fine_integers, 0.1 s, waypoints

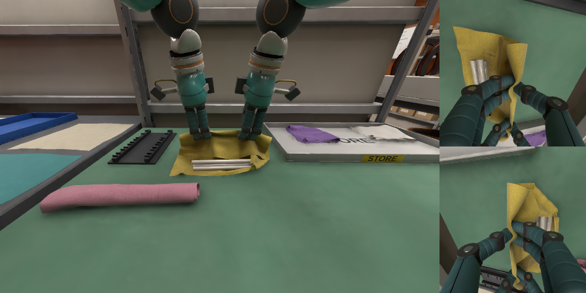R 568 -65 69, 26 12 -96, -97 1 -26, 0, tips 0 -8 143, 12 5 145, -12 5 146. L 567 40 70, 26 -12 -96, 97 4 26, 0, tips 0 8 143, 12 -5 145, -12 -5 145. Base. Head 0 26. Camera 200 0 212, 90 0 -44, 0 -100 0
56820,-6504,6879,-20275,20237,-1468,0,0,-792,14316,1152,451,14479,-1151,489,14569,56681,3980,7014,19984,20543,1463,0,0,819,14341,1151,-497,14463,-1152,-483,14529,0,0,0,-23,4508

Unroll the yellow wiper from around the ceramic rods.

58147,-6527,5944,-19557,19711,-2170,4,0,-302,14107,1151,163,14369,-1152,1,14362,58168,4120,6105,19239,20073,2362,16,0,420,14123,1151,-167,14337,-1151,-130,14360,-5,-6,-1,-104,4613
